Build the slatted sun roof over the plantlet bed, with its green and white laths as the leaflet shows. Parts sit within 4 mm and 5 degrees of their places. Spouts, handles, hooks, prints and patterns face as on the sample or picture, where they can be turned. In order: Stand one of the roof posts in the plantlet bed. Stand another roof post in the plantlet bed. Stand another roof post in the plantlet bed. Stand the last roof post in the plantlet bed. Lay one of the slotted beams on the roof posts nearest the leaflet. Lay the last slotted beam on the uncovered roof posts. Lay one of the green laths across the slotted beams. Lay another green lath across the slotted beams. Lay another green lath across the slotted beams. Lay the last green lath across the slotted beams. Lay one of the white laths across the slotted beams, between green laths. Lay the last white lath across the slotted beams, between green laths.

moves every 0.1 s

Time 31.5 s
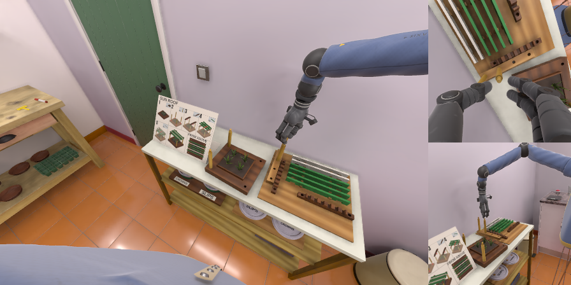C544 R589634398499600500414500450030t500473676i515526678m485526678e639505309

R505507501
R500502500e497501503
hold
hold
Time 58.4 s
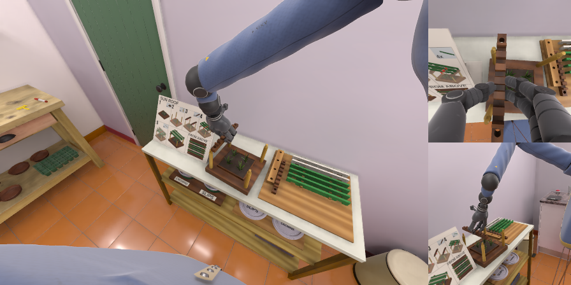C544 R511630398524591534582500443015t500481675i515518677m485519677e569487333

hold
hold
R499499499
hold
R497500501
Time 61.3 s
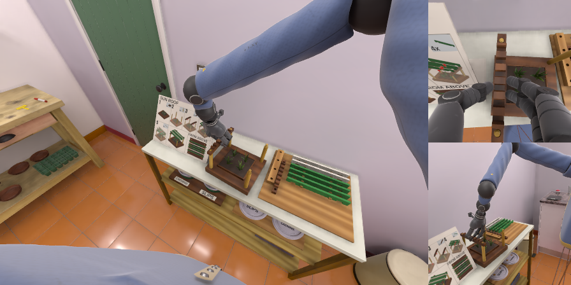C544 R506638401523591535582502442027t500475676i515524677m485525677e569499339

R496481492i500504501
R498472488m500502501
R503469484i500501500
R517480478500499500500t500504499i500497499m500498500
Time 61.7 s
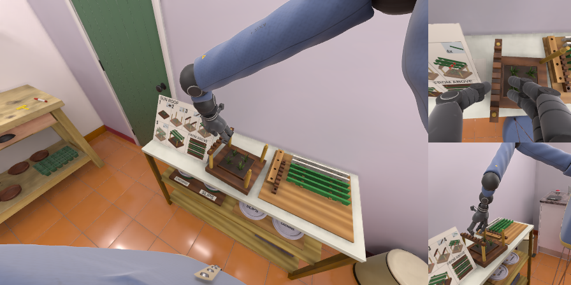C544 R506627395522591535582502443033t500472676i515527678m485527678e571491335

R532496473t500500501i500499500m500499500
R539510472499499500500t500504499i500496499m500496499e536499492
R539517474499498500500t500499500i500500501m500499500e534503493
R537520475499498499500
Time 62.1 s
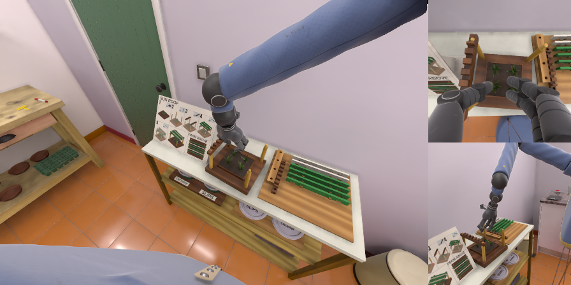C544 R523633384521591535583502445028t500474676i515524678m485525678e586489331

R537520474499498499500
R536519474i500501500
R537520474499499500500m500501500
R536520475e534511491
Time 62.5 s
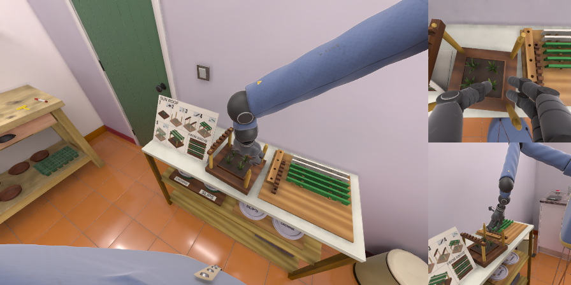C544 R540642373521591535585501447030t500473676i515526678m485525678e601494328

R537520475500499499500e533510490
R536520475500498499500e533513490
R536520474e537515488
R536520475499499500500e538516486
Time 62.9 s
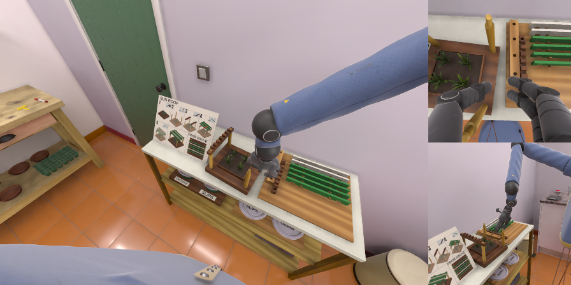C544 R557651362520591536586501449030t500473676i515526678m485526678e615498323

R537521475499498500500e538519484
R534523477e546532483
R529526479500499499500e550544483
R520524485500499499500e535538488
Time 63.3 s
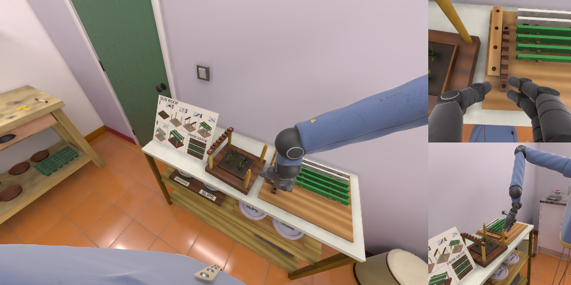C544 R571663352520591535587501451031t500473676i515526678m485526678e634511317

R509518492e522532493
R501509498e517527495
Re513519495
R499499499
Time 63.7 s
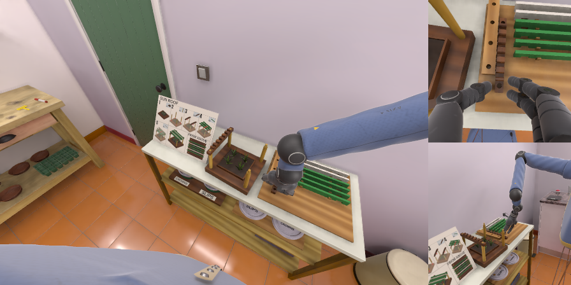C544 R573666351520591536587500451031t500473676i515526678m485526678e641522314

hold
hold
hold
R498499500
hold
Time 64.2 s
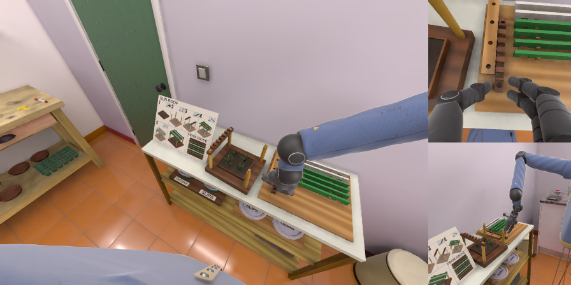C544 R573666351520591536587500451031t500473676i515526678m485526678e641522315

R498499500
R497499500
hold
hold
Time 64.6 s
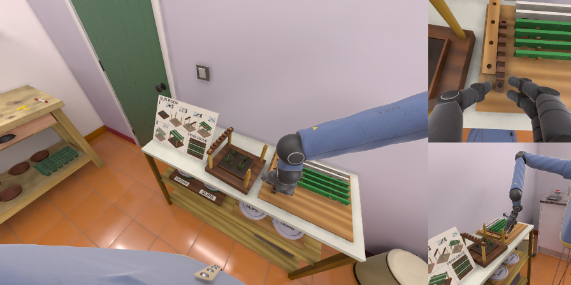C544 R572666351520591536587500451031t500473676i515526678m485526678e640522315

hold
R500505502
R501510504
R502514505
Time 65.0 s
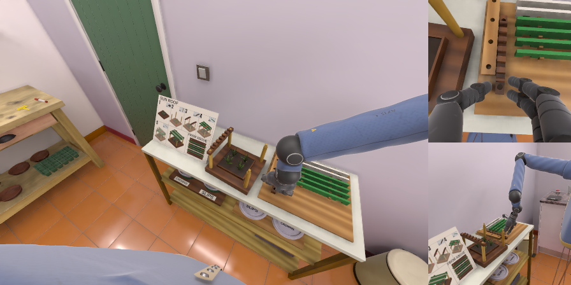C544 R573670353520591535587500451031t500473676i515526678m485526678e641524315

R503514506t500503501i500495500m500496500
R502513506t500504501m500495500
R501511504t500504500i500495500
R500506502t500506500i500494500m500495500
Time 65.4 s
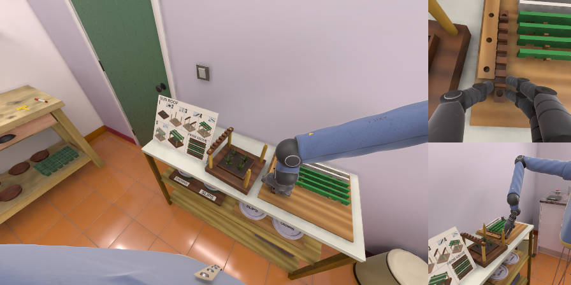C544 R574676355520591535587500451022t500477677i515521678m485521678e642530316

Rt500506500i500495500m500495500
Ri500494500
Rt500502499i500497499m500499500
Rt500506497i500494497m500496498
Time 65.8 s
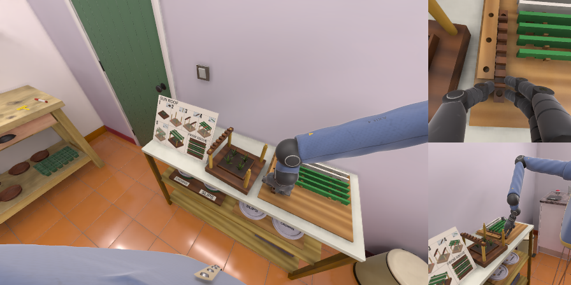C544 R574675355520591535587500451019t500479677i515519679m485521678e642530316

Rt500511495i500491496m500492497
R498500498t500512495i500491496m500491497
R495498490i500491497
R491497481500500500500
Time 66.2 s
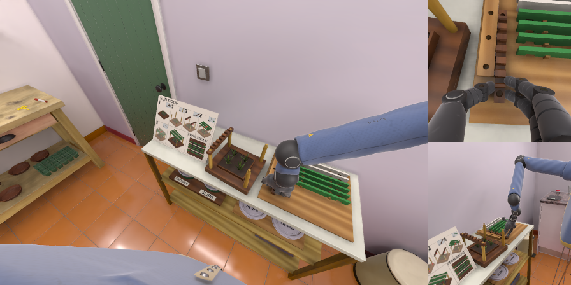C544 R573675352520591535587500451017t500480676i515518678m485520677e642530316

R487497473t500509496i500492497m500493498e493499506
R485498468t500507498i500493498m500494499e488500510
R487499470500499499500e490502509
R489500476e491504508
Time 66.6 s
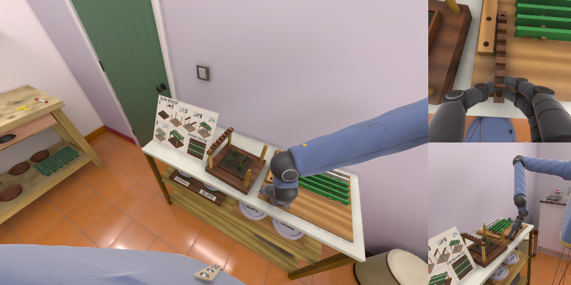C544 R569675341520591536587500452017t500479677i515518678m485520678e637531320

R494500487t500508497
hold
R499499499
hold
hold
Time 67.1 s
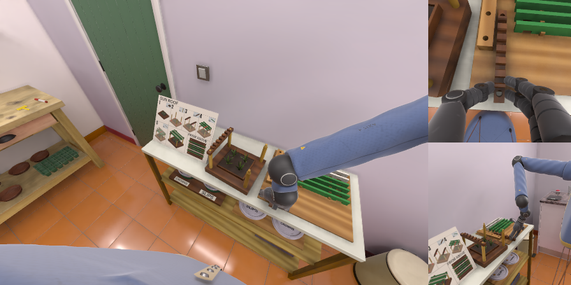C544 R567676338520591536588499452017t500480676i515518678m485520678e635531322

hold
Rt500504499i500497499m500497499
Rt500501500i500499500m500499500
Rt500498500i500502500m500502500
Rt500497500i500503500m500503500
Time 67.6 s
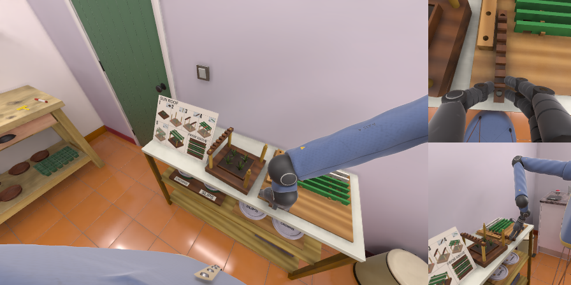C544 R567676338520591536588499452019t500478677i515519679m485520678e635531322

Rt500496500i500504500m500504500
Rt500494500i500507500m500506500
Rt500496500m500504500
hold
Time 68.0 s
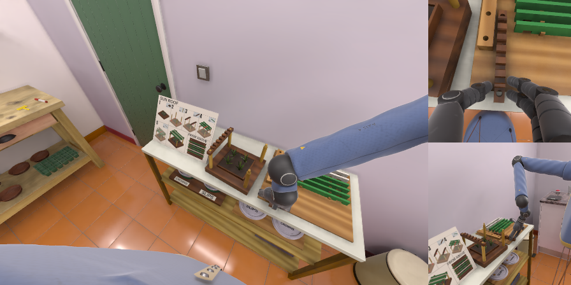C544 R567676338520591536588499452030t500473677i515525679m485526678e635531322

hold
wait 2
R498498499
R498497499
R499497500
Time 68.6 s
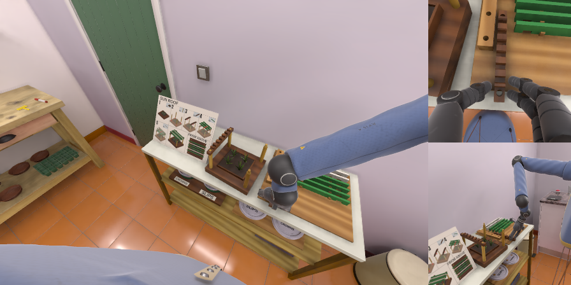C544 R567675338520591536588499452032t500472677i515527679m485526678e634531322

R501495503t500501500i500499500m500499500
R504491509
R507488516
R509485520500499501500
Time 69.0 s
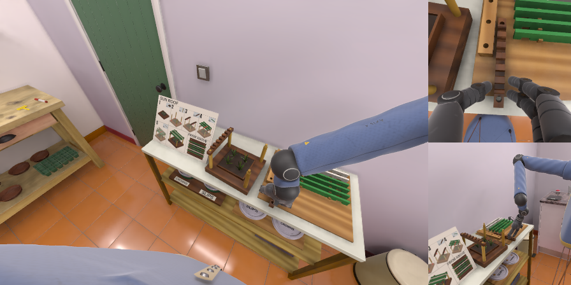C544 R569672342520591536588499452030t500473677i515526679m485526678e637528319

R509484520
R508486517500499500500
R505490512e509492490
R501495505e506497494
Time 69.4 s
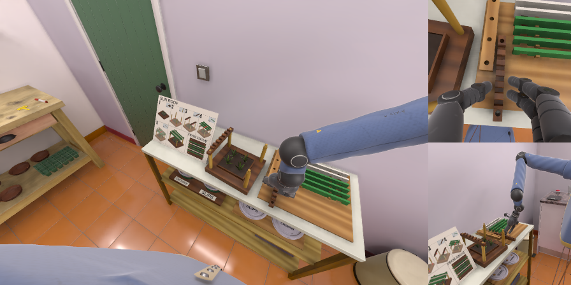C544 R573667349519591536588500453030t500473677i515526679m485525678e643523313

Re504501497
R499499500
hold
hold
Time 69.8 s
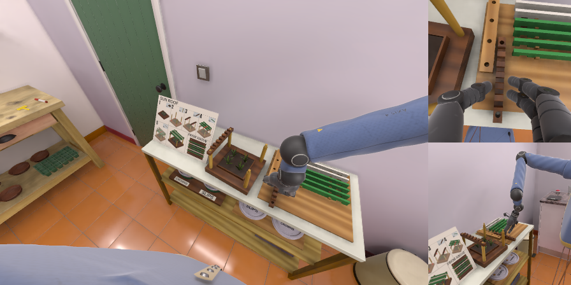C544 R573667350519591536588500453030t500473677i515526679m485525678e643523313

hold
R500505502
R501511504
R502514505
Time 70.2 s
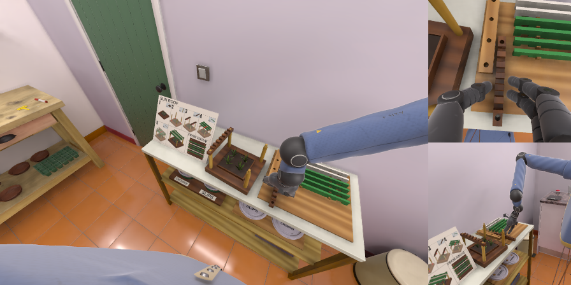C544 R574669351519591536588500453030t500473677i515526679m485525678e644525313

R502514506t500505500i500495500m500496500
R502513505t500506500i500494500m500490500
R501511504t500506500i500494500m500495500
R500506502t500506500i500494500m500494500
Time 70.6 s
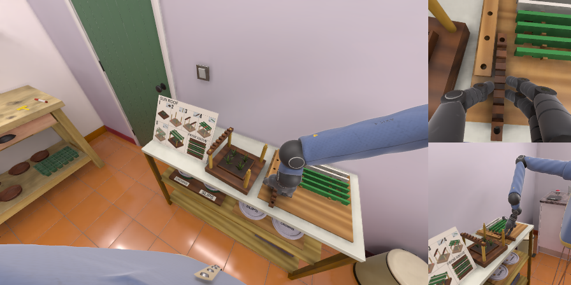C544 R575676353519591536588500453020t500478677i515521679m485520679e644531314

Rt500502499i500498499m500498499
R499501500t500511495i500491496m500491497
Rt500521490i500484493m500484494
R499499500t500528486i500479491m500478491
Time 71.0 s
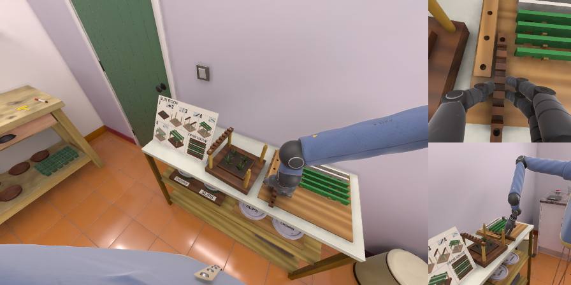C544 R576676354520591535588499453017t500480676i515519678m485519677e645531314

R498491500t500527487e503493496
R496481501t500524489i500482493m500480493e501485496
R491468504501501500500t500518492i500486495m500485495e496475498
R484459508t500520491i500485494m500484494e489468501
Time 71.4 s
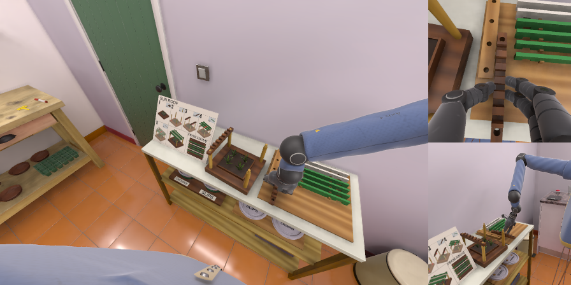C544 R574668354519591536588500452016t500480676i515518678m485518678e643524313

R478456512500502500500t500522490i500483493m500482493e482466505
R475456516499503500500t500525488i500481492m500480492e477467507
R473456517499504500500t500526488i500480492m500479492e476468507
R472457517500504500500m500479491e476470506
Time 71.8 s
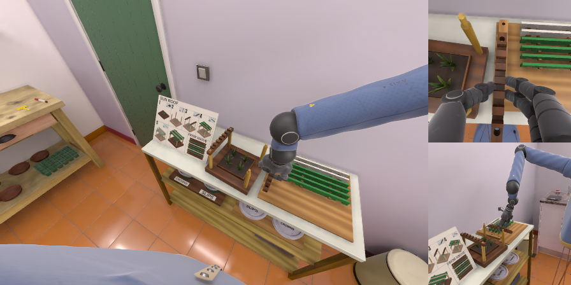C544 R564649361520592535586500449015t500481676i515518677m485518678e633509316

R473457517500503500500e476470504
R473458517500503500500
R473462517500503500500
R475469515499502500500
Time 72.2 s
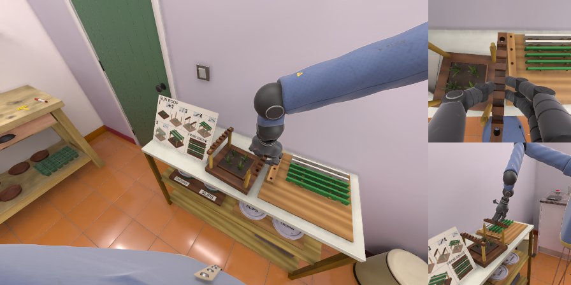C544 R553631368522592534583501445015t500480676i515518677m485518678e622496318

R484486510500502499500
R492501504
R496505501500500500500
hold
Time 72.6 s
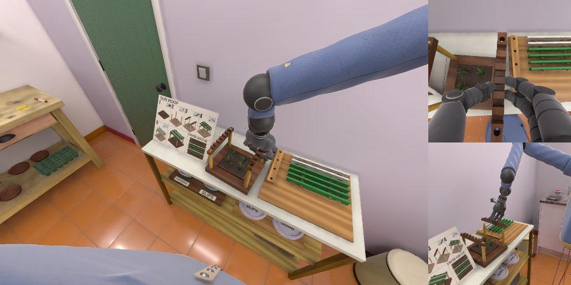C544 R549629371523592533582500443015t500480676i515518677m485518678e617494320

hold
hold
hold
hold
